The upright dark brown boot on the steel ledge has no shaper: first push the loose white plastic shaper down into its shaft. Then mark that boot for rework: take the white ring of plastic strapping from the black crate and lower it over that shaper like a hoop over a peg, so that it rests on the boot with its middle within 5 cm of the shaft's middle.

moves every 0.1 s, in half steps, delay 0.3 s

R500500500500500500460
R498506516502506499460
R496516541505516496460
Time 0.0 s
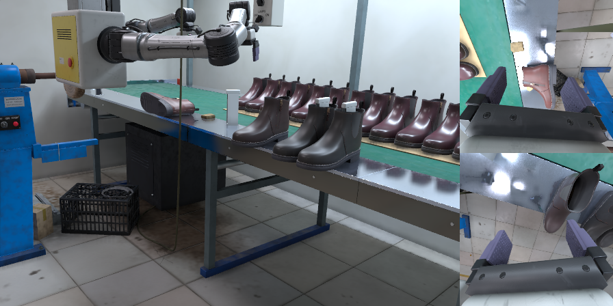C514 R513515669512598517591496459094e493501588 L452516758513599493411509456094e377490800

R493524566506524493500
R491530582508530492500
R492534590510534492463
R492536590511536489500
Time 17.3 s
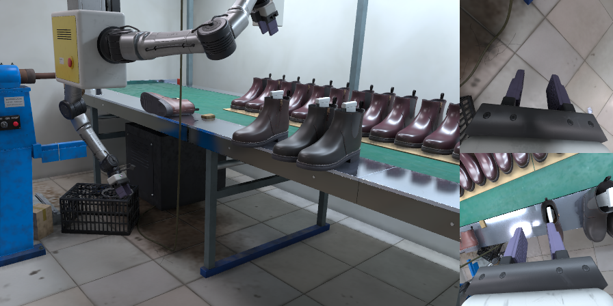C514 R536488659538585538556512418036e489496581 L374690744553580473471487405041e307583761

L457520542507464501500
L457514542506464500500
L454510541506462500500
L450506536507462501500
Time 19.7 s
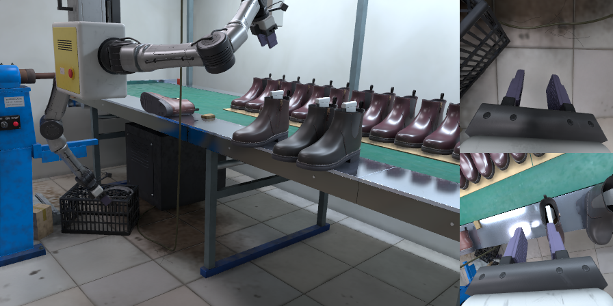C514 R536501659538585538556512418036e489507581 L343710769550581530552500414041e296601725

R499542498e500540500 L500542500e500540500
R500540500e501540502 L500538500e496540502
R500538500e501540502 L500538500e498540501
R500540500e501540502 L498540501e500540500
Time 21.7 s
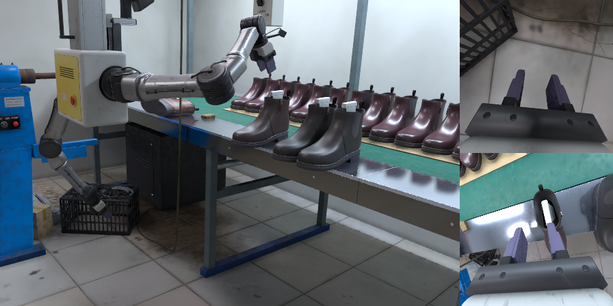C514 R536523659538585538556512418036e489530581 L341731775542582539568499427037e292622728

L487486540498464501500
L485486541498464501500
L483484542498464501500e499498513
L483482542498464501500
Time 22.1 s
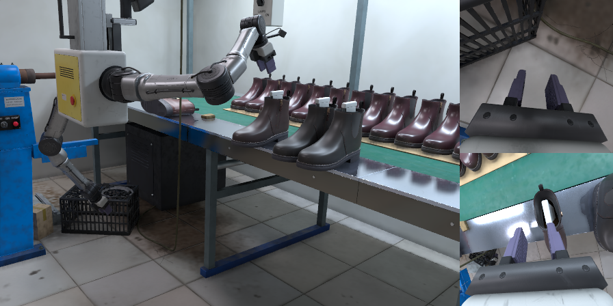C514 R536523659538585538556512418036e489530581 L338728784531583547585498448037e290621733

L484480544498464501500
L484480546498464501500
L484478546498464501500
L484478544498464501500
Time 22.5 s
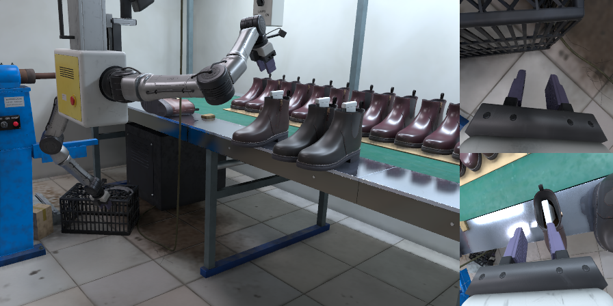C514 R536523659538585538556512418036e489530581 L334725793517584552596498473037e290620737

L482478545498464501500
L483476546498464501500
L483474548498464501500
L482474549498462501500
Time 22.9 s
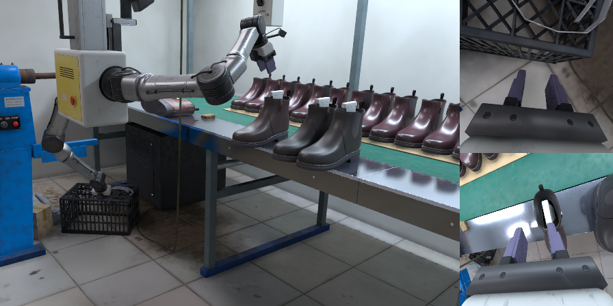C514 R536523659538585538556512418036e489530581 L331720803502584553600498500037e290619741

L482474549498464501500
L481474547498464501500
L482472549498464501500
L482470549498464501500e523502523
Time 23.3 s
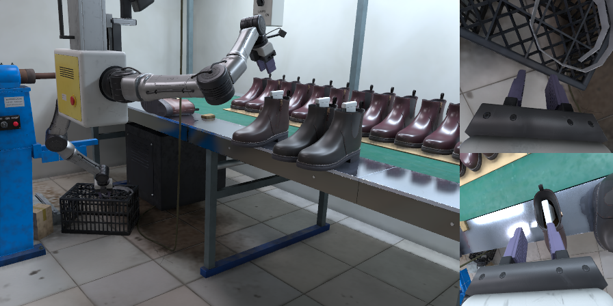C514 R536523659538585538556512418036e489530581 L327714813487585551596498528037e292619746

L484470550498464501500e525502524
L484472546497466499500e524500527
L486476539498474501500
L489484526498482501500
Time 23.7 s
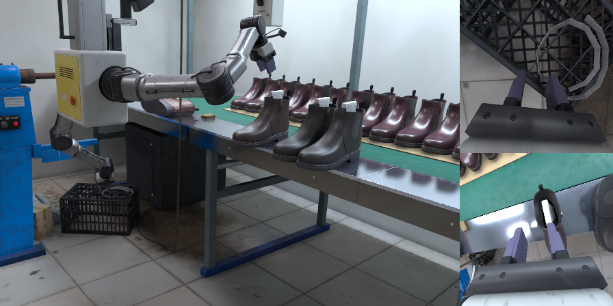C514 R536523659538585538556512418036e489530581 L323708824474586544585499552037e296619751

L495492513500490500500
hold
hold
hold
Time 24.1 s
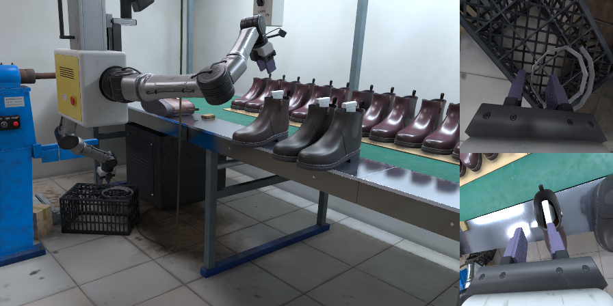C514 R536523659538585538556512418036e489530581 L320703832466587536573500569037e301618756

hold
L498522501500500500494
L496546500
L497558499
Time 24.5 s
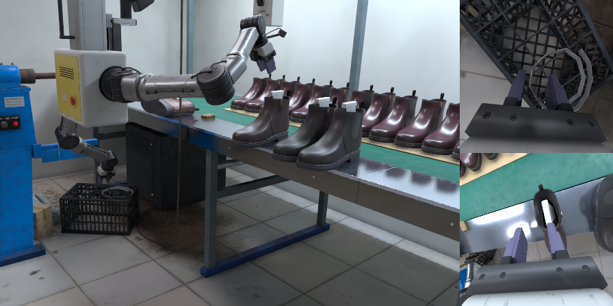C514 R536523659538585538556512418036e489530581 L320703832465587536572500570037e301618756

L497556499
L497548499
L498538501
L498530501
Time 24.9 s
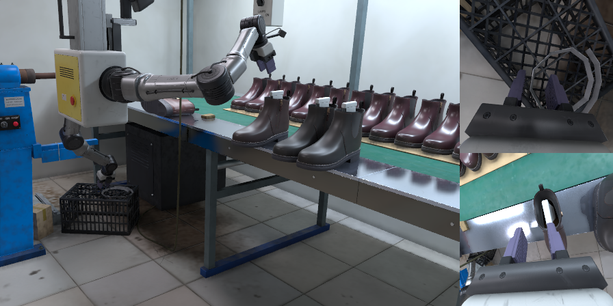C514 R536523659538585538556512418036e489530581 L319710832465587536572500570037e307620758

L500526500
L500516500
L500506500
hold
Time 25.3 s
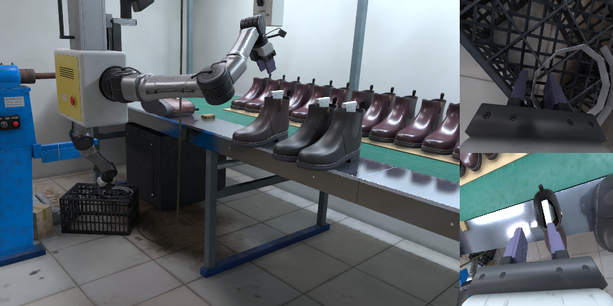C514 R536523659538585538556512418036e489530581 L318720832465587536572500570031e318620762

L498500501500500500470
hold
hold
hold
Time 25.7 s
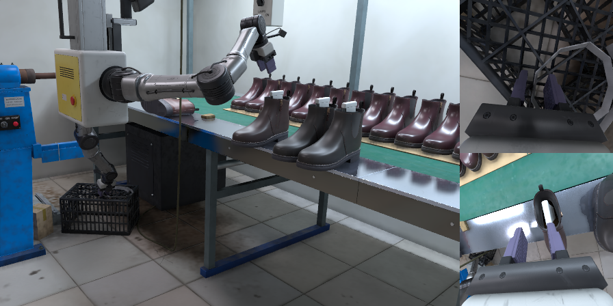C514 R537523659538585538556512418036e489530581 L318722832465587536572500570031e322620764

hold
hold
hold
hold
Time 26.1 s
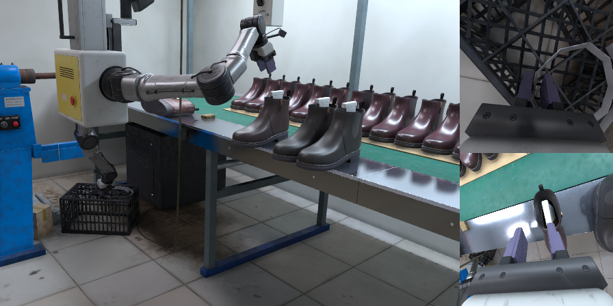C514 R536523659538585538556512418036e489530581 L318722832465587536572500570013e322620764

hold
L501500497499500503500
hold
hold
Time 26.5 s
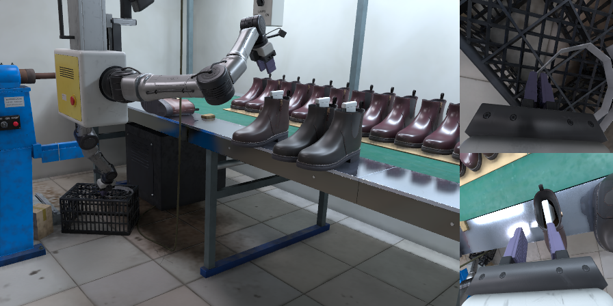C514 R536523659538585538556512418036e489530581 L318722832466587536572499570004e322620764

hold
L500488500505500496500
L501474502509500490500
L499460503511500489500
L504448505512502488500
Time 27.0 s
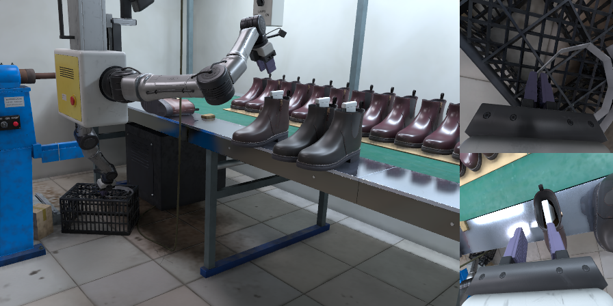C514 R536523659538585538556512418036e489530581 L318722832465586536572500570004e322620764

L519434509515504483500
L537426511516510480500
L562438502514516481500e458494472
L579454491515520483500
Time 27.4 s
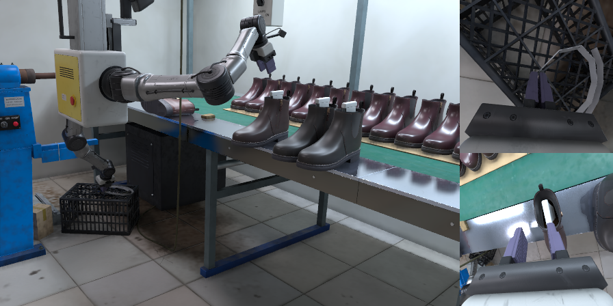C514 R536523659538585538556512418036e489530581 L319714833472586543571488569002e307620757

R502500499 L581464470513522484500
L570470455511520485500
L547476456510516487500
L525482468507510491500
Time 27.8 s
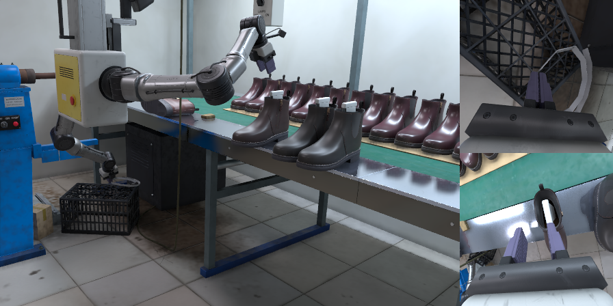C514 R536523659538585538556512418036e489530581 L331701833489583554575471560001e297619751

L511488485
hold
hold
hold
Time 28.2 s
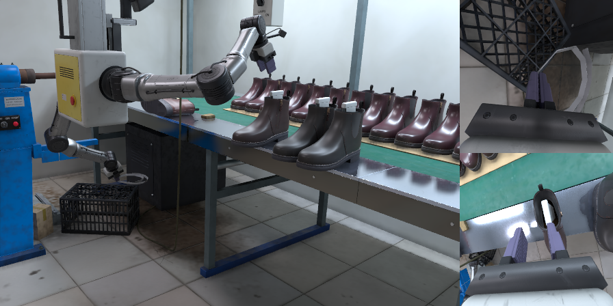C514 R536523658538585538556512418036e489530581 L342695825503580560578460548001e292619743

hold
B500496502
B500489504
B500482508
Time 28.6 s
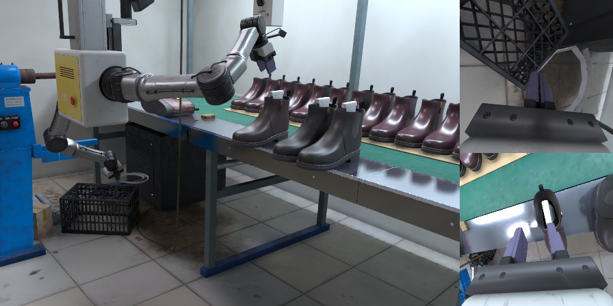C514 R536523659538585538556512418036e489530581 L342695824504579561578460548001e292619743

B500474511
B500466514
B499460517
B498454520
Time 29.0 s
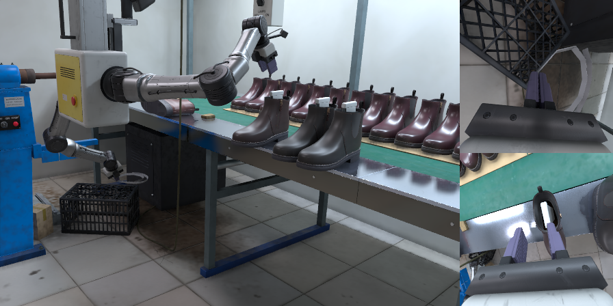C514 R539523658537585538557512419036e492530580 L342694822503579561578460549001e293619739

B497448522
B496442524
B495438525
B494435527
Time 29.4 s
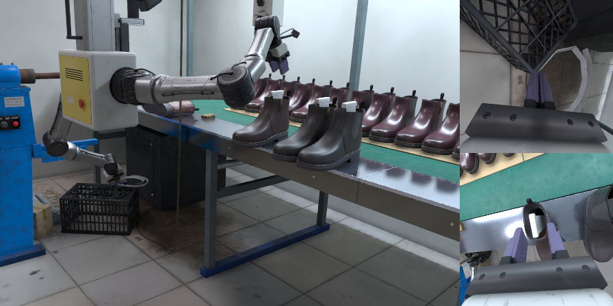C514 R548523654536585540560512421036e507530573 L345695809501579561575460552001e300619722

B492433528
B490430530
B489429530
B487430530
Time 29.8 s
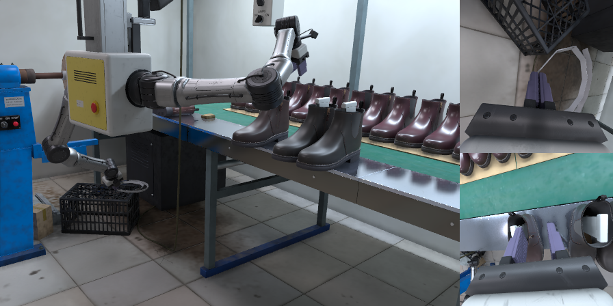C514 R566523646532585543566512426036e529530562 L350695783496580560571460558001e311619696

B485431529
B484432529
B484436528
B483439527
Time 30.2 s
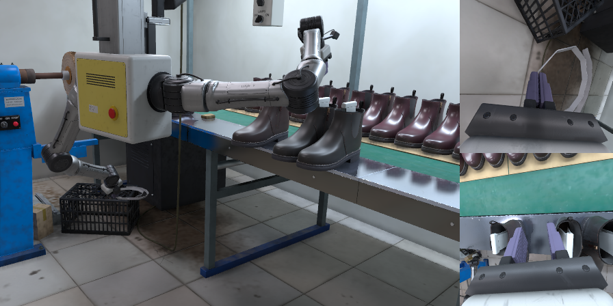C514 R583523637528585545573512433036e554530551 L356695754490580560565460564001e325619664

B483443525
B483447523
B483454521
B485460518
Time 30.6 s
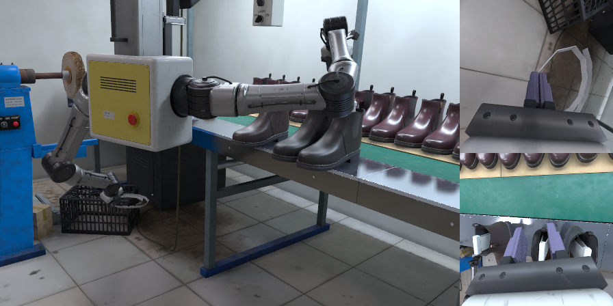C514 R598523629524585548578512439036e576530541 L362695726485580559560460570001e339619634

B488466515
B489472512
B491479510
B494487507
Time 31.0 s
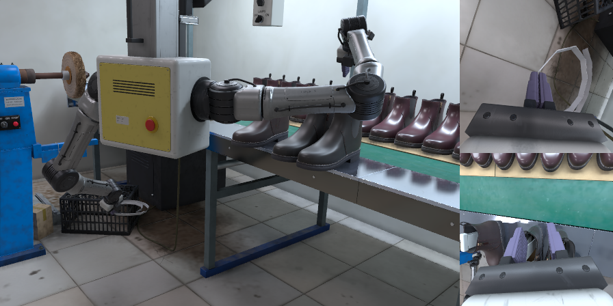C514 R608523622521585549582512444036e592530533 L367695704481580558555460573001e349619611

B497494503
hold
hold
hold
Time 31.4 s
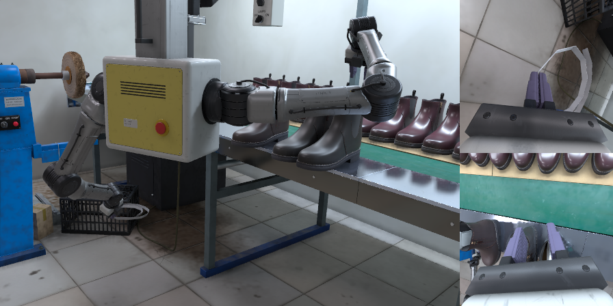C514 R613523619520585550584512447036e600530530 L369695693480580557553460575001e355619600

hold
hold
hold
hold
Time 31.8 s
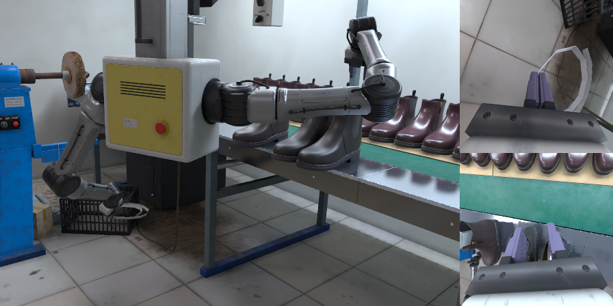C514 R613523620519584550584512447036e600530529 L369694695479579557553460575001e355619599

L520474500500510500500
L540448496500522500500
L553430493500530500500
L562420493500534500500
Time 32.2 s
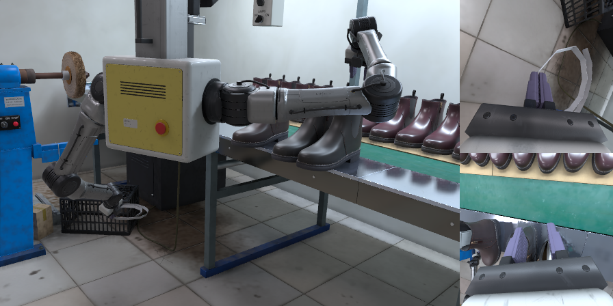C514 R613523619519585550584512447036e600530529 L369695694479579557553460575001e355619599

L567412494500536500500
L569410493500538500500e450456521
L566408492499538498500e453454528
L565408490499538498500e455450536
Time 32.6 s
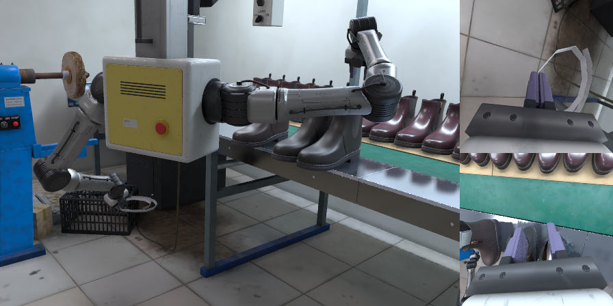C514 R613523619519585550584512447036e600530529 L379681693491579560567460563001e346613599

L563408491500538500500e458446546
L562408492500538500500e463444550
L561406490500538500500e467442555
L561404490499540498500e473442559
